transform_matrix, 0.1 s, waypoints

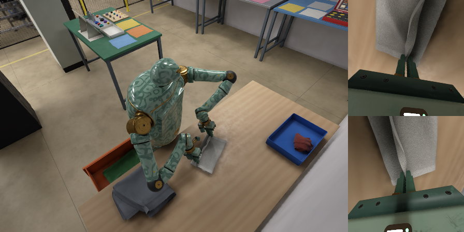R 360 -113 835, 39 0 -92, 92 2 39, 3. L 361 119 837, 39 0 -92, -92 1 -39, 7. Base. Camera 586 -678 1975, -36 55 -75, 87 48 -6
right matrix: -0.021 0.920 0.391 0.360 1.000 0.021 0.004 -0.113 -0.004 0.391 -0.921 0.835; gripper: 0.003
left matrix: -0.009 -0.922 0.386 0.361 -1.000 0.009 -0.004 0.119 0.000 -0.386 -0.922 0.837; gripper: 0.007
base: 0.000 0.000 0.000

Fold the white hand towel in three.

right matrix: -0.022 0.919 0.393 0.356 1.000 0.022 0.004 -0.113 -0.005 0.393 -0.920 0.833; gripper: 0.000
left matrix: -0.010 -0.923 0.385 0.358 -1.000 0.009 -0.005 0.119 0.001 -0.385 -0.923 0.835
base: 0.000 0.000 -0.001
